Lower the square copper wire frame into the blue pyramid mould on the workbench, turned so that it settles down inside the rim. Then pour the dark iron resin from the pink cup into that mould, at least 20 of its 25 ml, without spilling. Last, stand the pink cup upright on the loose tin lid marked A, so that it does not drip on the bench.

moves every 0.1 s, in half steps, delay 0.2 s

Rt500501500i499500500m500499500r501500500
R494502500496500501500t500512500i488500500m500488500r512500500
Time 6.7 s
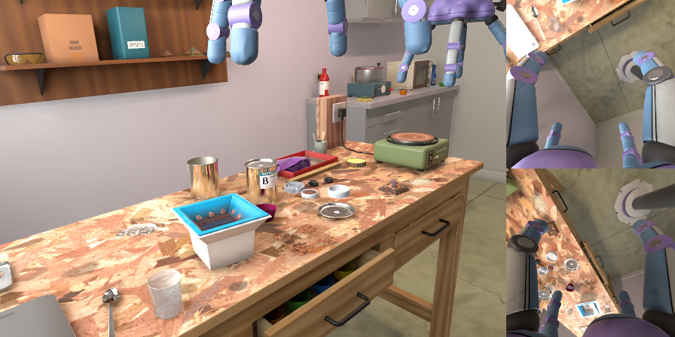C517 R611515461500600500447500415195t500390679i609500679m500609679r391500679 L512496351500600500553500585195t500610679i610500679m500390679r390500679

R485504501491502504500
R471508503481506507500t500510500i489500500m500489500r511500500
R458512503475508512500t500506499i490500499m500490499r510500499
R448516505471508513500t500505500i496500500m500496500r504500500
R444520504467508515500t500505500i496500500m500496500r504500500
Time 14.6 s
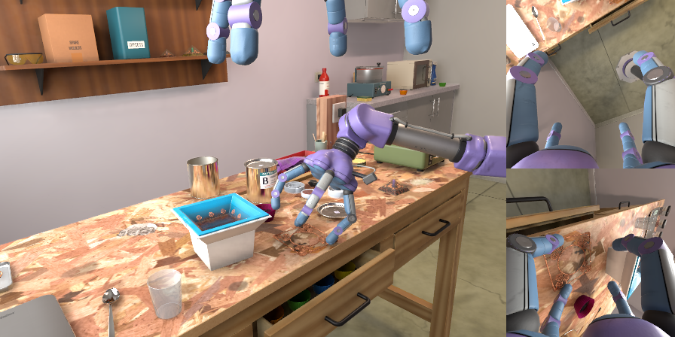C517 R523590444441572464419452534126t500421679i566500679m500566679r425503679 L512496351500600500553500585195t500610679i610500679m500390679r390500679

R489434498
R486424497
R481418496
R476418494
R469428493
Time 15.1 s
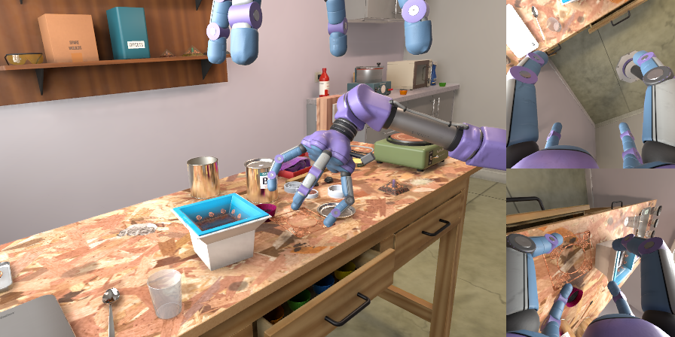C517 R520574444441572464420451534127t500420679i566500679m500566679r426502679 L512496351500600500553500585195t500610679i610500679m500390679r390500679

R455444489
R442460488501500497500
R430476484
R421488483503502497500
R416494481
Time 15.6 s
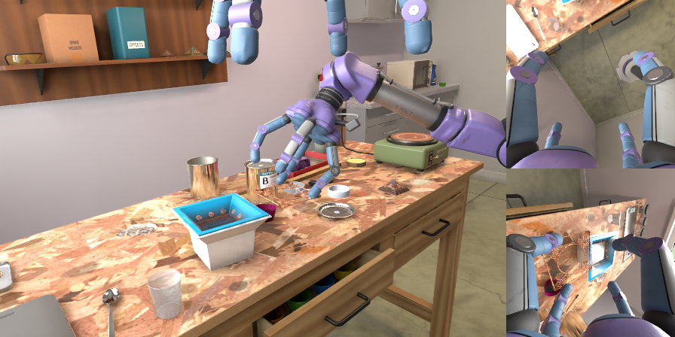C517 R509559442442573464419452533127t500420679i566500679m500566679r426502679 L512496351500600500553500585195t500610679i610500679m500390679r390500679

R416494481504504499500
R423496483504504499500
R435496487
R453498490502502499500
R471498496502502499500
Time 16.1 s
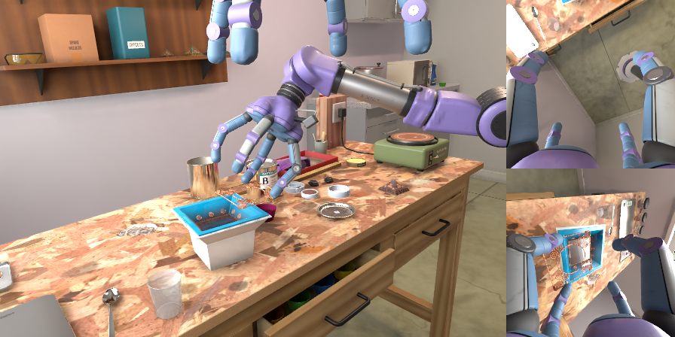C517 R487557437443575465418453534127t500420679i566500679m500566679r426502679 L512496351500600500553500585195t500610679i610500679m500390679r390500679

R484500498
hold
hold
hold
R495504498500502500500
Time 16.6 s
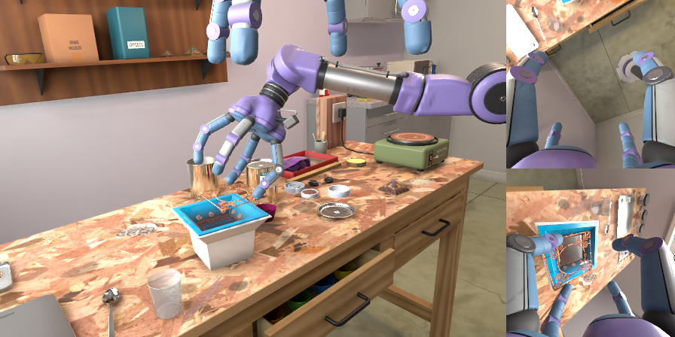C517 R482557436444575466418454534127t500420679i566500679m500566679r426502679 L512496351500600500553500585195t500610679i610500679m500390679r390500679

R487506494
R477510490500504500500
R469516486500506500500
R471518486
R479518489
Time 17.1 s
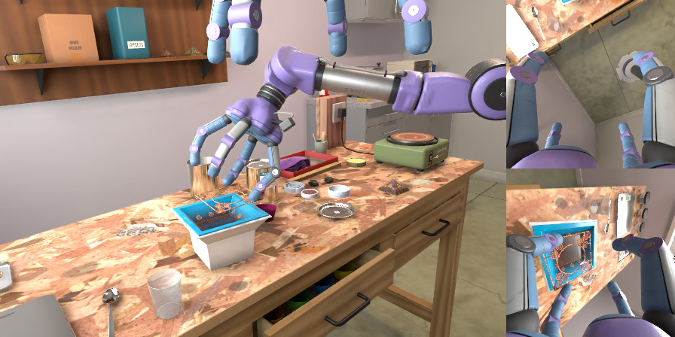C517 R478558434443575468419454536127t500420679i566500679m500566679r426502679 L512496351500600500553500585195t500610679i610500679m500390679r390500679

R490520497502502499500
R497520499
R500516500t500501500i504500500m500504500r500498500
R500510500t500498500i511500500m500511500r495498500
Rt500497500i516500500m500516500r491498500
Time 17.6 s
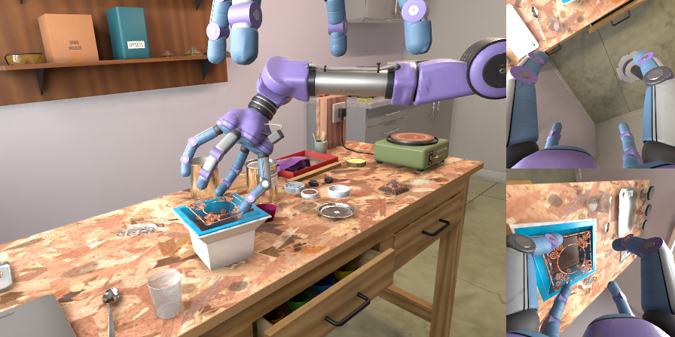C517 R475564433443576469419454537127t500420679i566500679m500566679r426502679 L512496351500600500553500585195t500610679i610500679m500390679r390500679

R499500498t500497500i514500500m500514500r491498500
Rr494499500
R497498499
Rm500501500
hold
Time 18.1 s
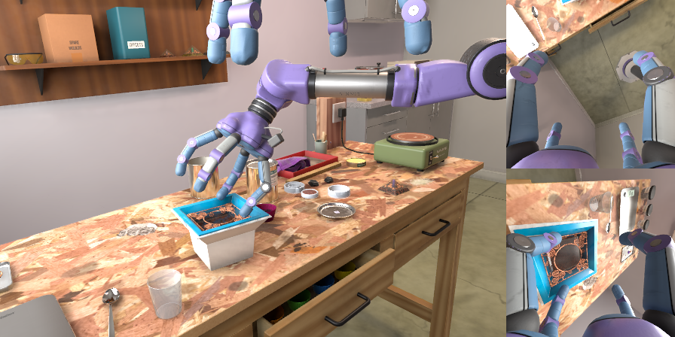C517 R475564433442576469419454537146t500417679i583500679m500583679r417500679 L512496351500600500553500585195t500610679i610500679m500390679r390500679

R499498498
hold
hold
hold
hold
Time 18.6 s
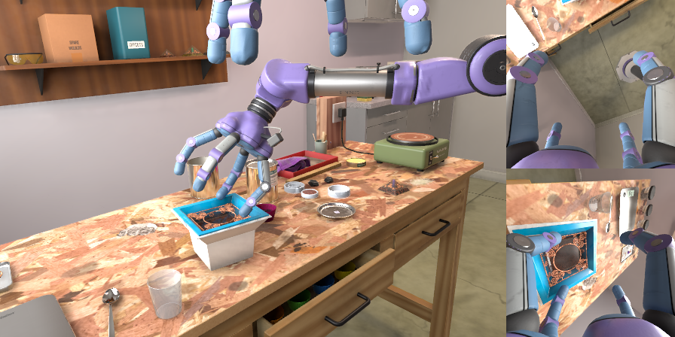C517 R474564432442576469419454537147t500417679i583500679m500583679r417500679 L512496351500600500553500585195t500610679i610500679m500390679r390500679

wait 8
R500494500t500508500i492500500m500492500r507500500
R501486502t500513500i487500500m500488500r512500500
R505480507500504500500m500488500r512500500
R510480515500508500500i488500500m500488500r512500500
R520484529500516500500t500503500i495500500m500495500r505500500
R528488540500522500500t500503500i495500500m500495500r505500500
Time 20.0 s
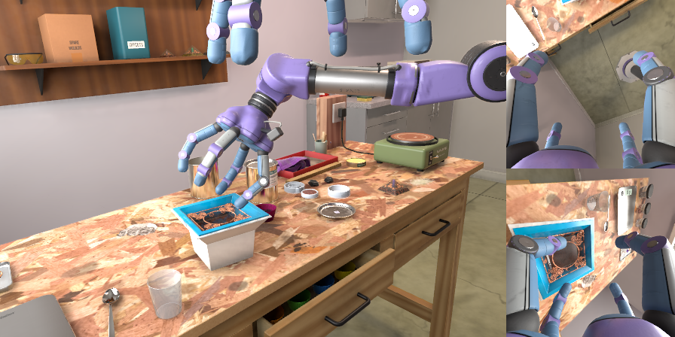C517 R475560434442576471421454539122t500429679i571500679m500571679r429500679 L512496351500600500553500585195t500610679i610500679m500390679r390500679

R536500550500528500500t500504500i496500500m500496500r505500500
R541506557500532500500t500505500m500496500
R543508561500534500500t500501500i499500500m500499500r501500500
R543508563500534500500t500504499i493500499m500494499r506500499
R542510559500534500500t500500501i499500500m500499500r501500500
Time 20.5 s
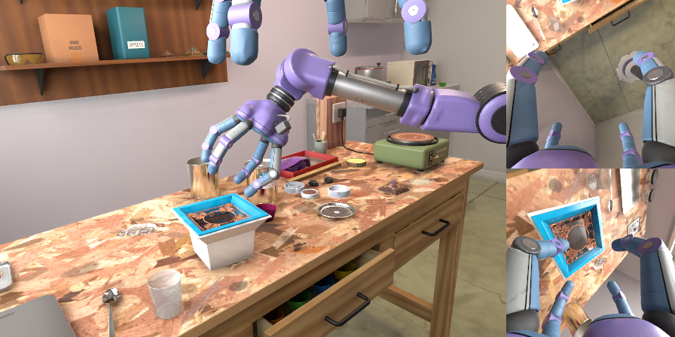C517 R485559448436576487433454559111t500434679i565500679m500565679r435500679 L512496351500600500553500585195t500610679i610500679m500390679r390500679

R540514560500534500500t500504500i495500500m500495500r505500500
R535522553499534498500t500501501i502500501m500501501r498500501
R531530548499534498500
R528538539502534499500t500499500m500502500
R524546534502534499500r499500500
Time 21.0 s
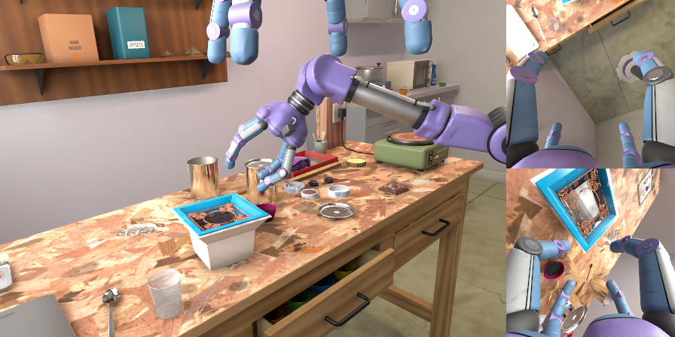C517 R495564463436576507455455577106t500437679i562500679m500562679r437500679 L512496351500600500553500585195t500610679i610500679m500390679r390500679

R522550530500534500500
R520550531500534500500
R519546527502530499500
R516540524502526499500
R511528517500520500500
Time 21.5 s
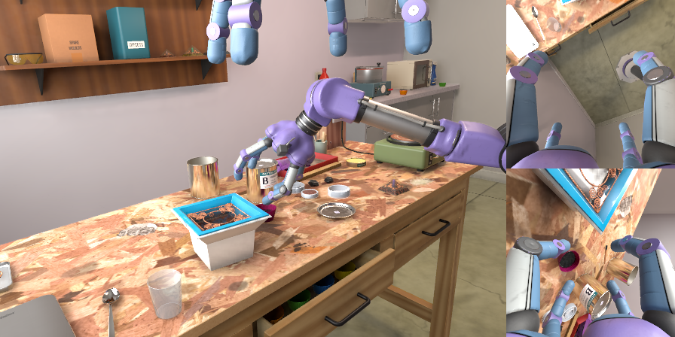C517 R501577472441576526480455587108t500436679i563500679m500563679r436500679 L512496351500600500553500585195t500610679i610500679m500390679r390500679

R508518510500512500500
hold
hold
R500500500
hold
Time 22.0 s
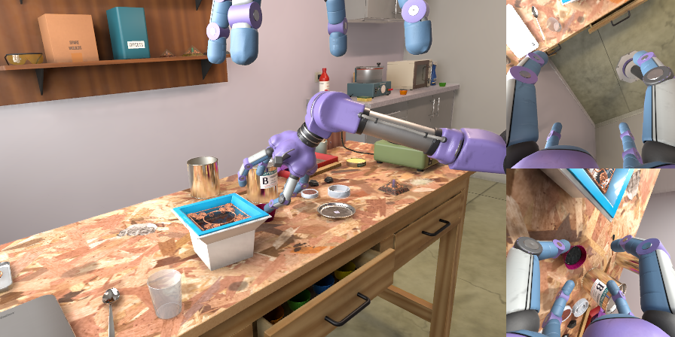C517 R503581475444576532488454588108t500436679i563500679m500563679r436500679 L512496351500600500553500585195t500610679i610500679m500390679r390500679

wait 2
R496504501
R491510504
R483520506
R479528508
R479530508
R482528509
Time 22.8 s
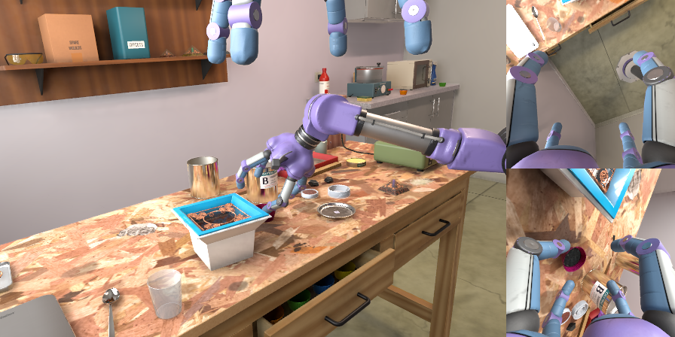C517 R500584476444576532488455588108t500436679i563500679m500563679r436500679 L512496351500600500553500585195t500610679i610500679m500390679r390500679

R488524507
R493520505t500506500i494500500m500494500r506500500
R496514501t500512500i488500500m500488500r512500500
R498510501t500512500i488500500m500488500r512500500
Rt500512500i487500500m500488500r513500500
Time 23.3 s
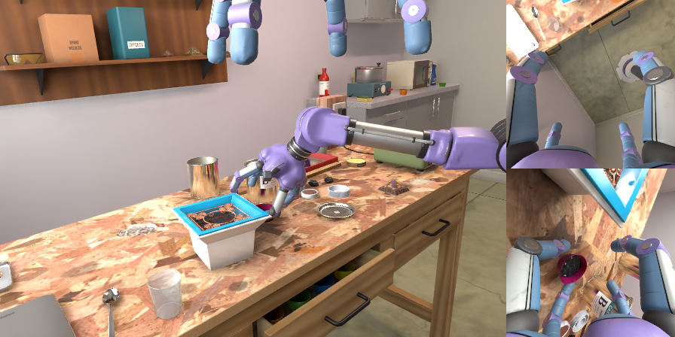C517 R497591478444576532488455588103t500439679i561500679m500561679r439500679 L512496351500600500553500585195t500610679i610500679m500390679r390500679

R500502500t500511500i489500500m500489500r512500500
Rt500503499i495500498m500496499r505500498
Rt500504498i494500497m500494498r508499497
Rt500505497i493500496m500493497r511497495
Rt500507498r510497497
